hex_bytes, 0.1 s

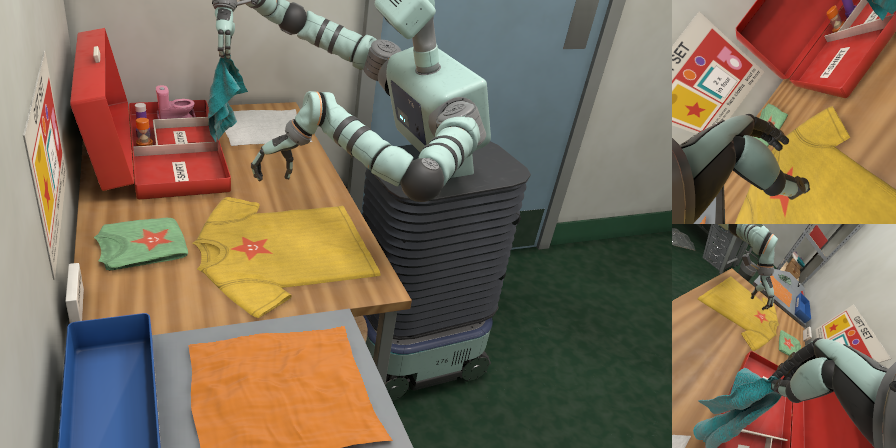R -251 584 1700, 0 100 1, -5 1 -100, 0, tips 13 36 103, 18 47 105, 4 45 104. L -94 751 1351, 0 100 0, 99 0 10, 51, tips 12 -7 104, 18 -70 106, 4 -71 106. Base. Camera 1671, 4 55 84, 100 -7 0

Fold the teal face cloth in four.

86285B8048047FD7C4FFF8008008008008008008008008007EA7FB7F97F38088006268017F380080080080080080F801800800800
